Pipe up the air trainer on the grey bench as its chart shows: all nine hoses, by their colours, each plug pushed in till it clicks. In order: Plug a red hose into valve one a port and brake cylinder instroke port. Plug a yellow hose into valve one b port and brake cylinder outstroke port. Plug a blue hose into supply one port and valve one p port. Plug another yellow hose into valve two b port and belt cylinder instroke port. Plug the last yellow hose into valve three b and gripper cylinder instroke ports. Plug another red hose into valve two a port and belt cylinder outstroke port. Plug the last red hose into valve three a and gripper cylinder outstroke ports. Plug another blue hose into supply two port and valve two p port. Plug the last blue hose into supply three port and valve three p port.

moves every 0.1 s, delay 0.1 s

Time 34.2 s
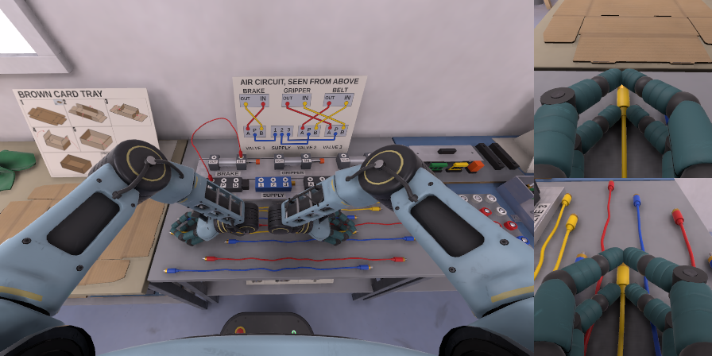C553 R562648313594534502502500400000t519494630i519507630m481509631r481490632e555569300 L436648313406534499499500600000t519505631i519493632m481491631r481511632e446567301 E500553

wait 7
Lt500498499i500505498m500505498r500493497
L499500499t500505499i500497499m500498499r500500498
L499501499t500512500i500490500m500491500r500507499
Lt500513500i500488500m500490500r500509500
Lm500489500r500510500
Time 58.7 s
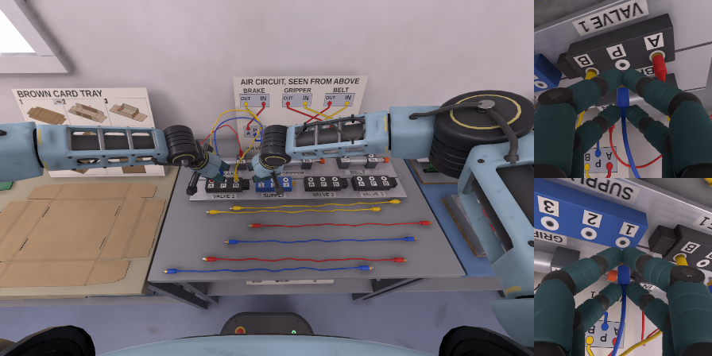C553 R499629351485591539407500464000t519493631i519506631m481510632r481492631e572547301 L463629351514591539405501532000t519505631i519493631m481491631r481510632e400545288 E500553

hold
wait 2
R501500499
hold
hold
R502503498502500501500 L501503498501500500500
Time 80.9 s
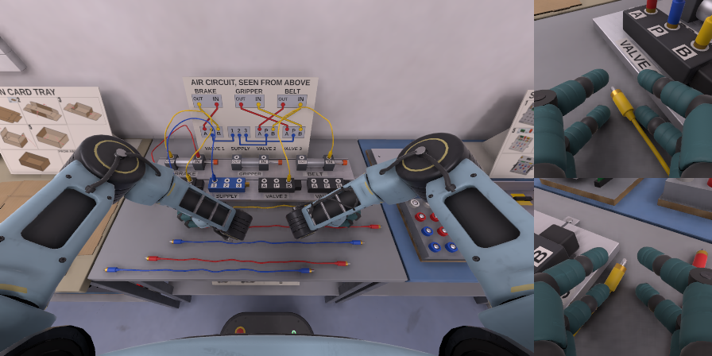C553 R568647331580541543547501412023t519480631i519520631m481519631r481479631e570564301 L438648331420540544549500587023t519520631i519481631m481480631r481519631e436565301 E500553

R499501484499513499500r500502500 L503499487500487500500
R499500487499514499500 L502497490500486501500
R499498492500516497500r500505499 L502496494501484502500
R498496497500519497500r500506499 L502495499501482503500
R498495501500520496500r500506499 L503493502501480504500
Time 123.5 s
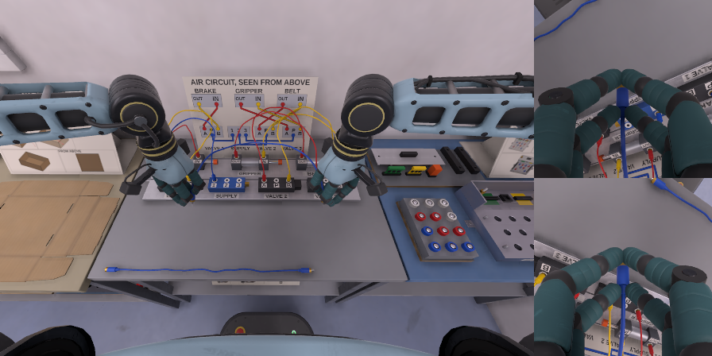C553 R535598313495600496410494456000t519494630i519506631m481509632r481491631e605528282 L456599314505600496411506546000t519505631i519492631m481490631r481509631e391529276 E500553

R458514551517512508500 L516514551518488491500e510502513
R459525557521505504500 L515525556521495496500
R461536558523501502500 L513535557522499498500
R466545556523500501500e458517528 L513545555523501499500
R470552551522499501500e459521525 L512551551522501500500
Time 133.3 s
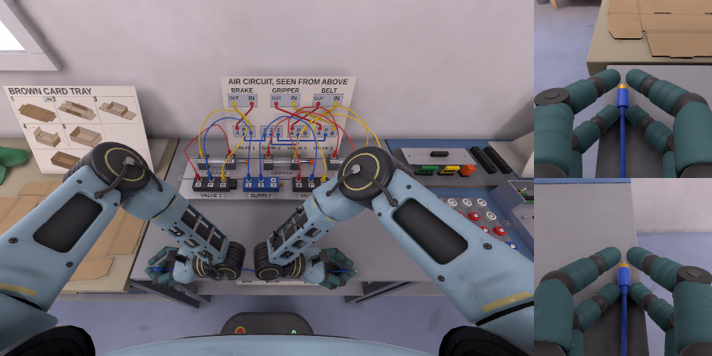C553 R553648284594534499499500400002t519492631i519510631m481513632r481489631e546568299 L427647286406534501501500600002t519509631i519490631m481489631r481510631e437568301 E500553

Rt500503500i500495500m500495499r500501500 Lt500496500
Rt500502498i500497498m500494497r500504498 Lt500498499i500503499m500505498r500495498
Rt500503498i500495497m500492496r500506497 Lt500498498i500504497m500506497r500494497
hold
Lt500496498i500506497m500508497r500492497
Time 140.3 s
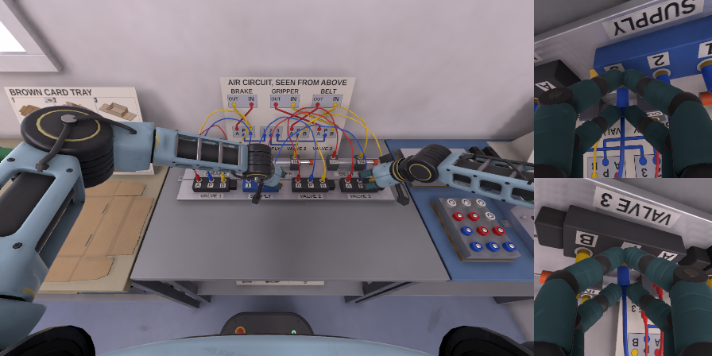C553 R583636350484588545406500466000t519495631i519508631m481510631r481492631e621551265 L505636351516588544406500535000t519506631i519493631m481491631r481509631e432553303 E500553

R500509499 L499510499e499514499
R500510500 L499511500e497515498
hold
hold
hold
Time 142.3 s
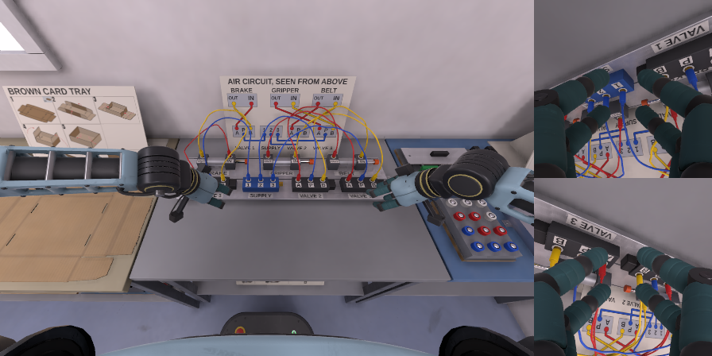C553 R576618323478590538414501449023t519480631i519519631m481519631r481480631e628552239 L465618325523590537415500553022t519520631i519481631m481481631r481520631e386544274 E500553

R477504470499496500500 L430505469499504501500e470525408
R481505476499497500500 L442506475499503501500e483521424
R486504482 L458505481e492514445
R492503489 L475504489
L488502494
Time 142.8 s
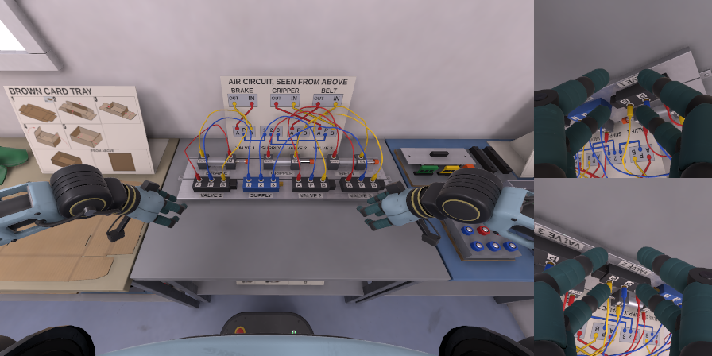C553 R568619312477590536417501444023t519480631i519519631m481519631r481480631e629553236 L439620315525590535419500558022t519520631i519481631m481481631r481520631e374552242 E500553

R499501498500499500500
hold
hold
hold
hold
hold
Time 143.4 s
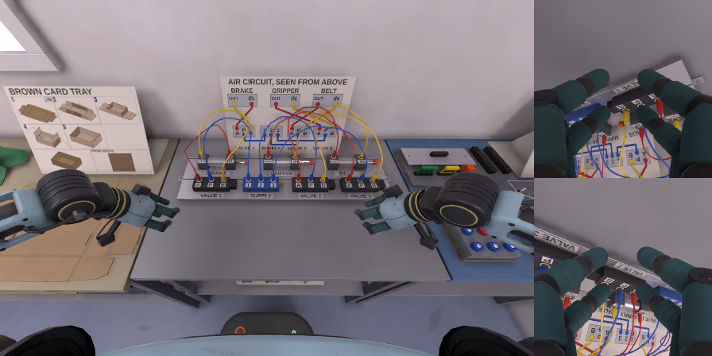C553 R567620311476591535418501443023t519480631i519519631m481519631r481480631e629553235 L436620313525591535419500558022t519520631i519481631m481481631r481520631e373553238 E500553

R501500500
hold
R501500499
R501500499
hold
hold
R500500499
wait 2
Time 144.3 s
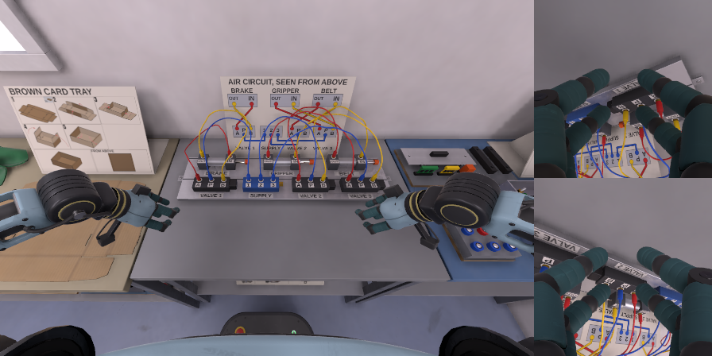C553 R567620311476591535418501443023t519480631i519519631m481519631r481480631e629553235 L436620313525591535419500558022t519520631i519481631m481481631r481520631e373553238 E500553

hold
hold
hold
hold
hold
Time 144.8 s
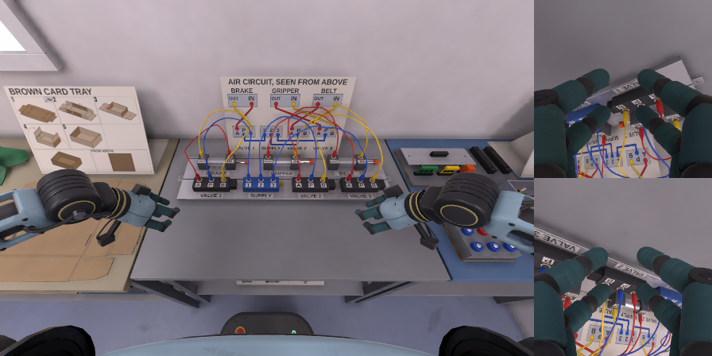C553 R567620311476591535418501443023t519480631i519519631m481519631r481480631e629553235 L436620313525591535419500558022t519520631i519481631m481481631r481520631e373553238 E500553

done
